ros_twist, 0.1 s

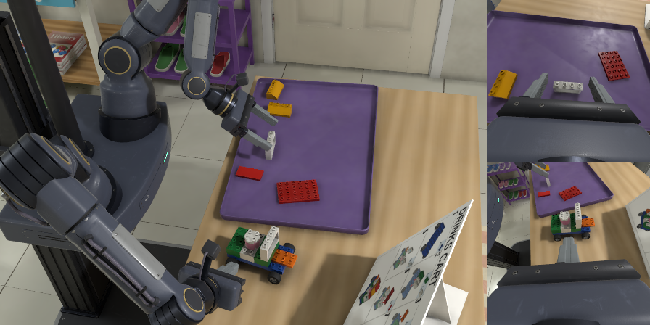R 449 -308 120, 15 81 -57, 98 -19 0, 0. L 431 142 65, 78 2 -63, 3 -100 0, 82. Base. Camera 691 -958 1093, -21 68 -71, 97 22 -7

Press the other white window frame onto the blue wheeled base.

right_twist: {linear: {x: 0.000, y: 0.000, z: 0.000}, angular: {x: 0.00, y: 0.00, z: 0.00}}
right_gripper: {position: 0.000}
left_twist: {linear: {x: 0.005, y: 0.002, z: -0.043}, angular: {x: 0.00, y: 0.00, z: 0.00}}
left_gripper: {position: 0.082}
cmd_vel: {linear: {x: 0.000, y: 0.000}, angular: {z: 0.00}}
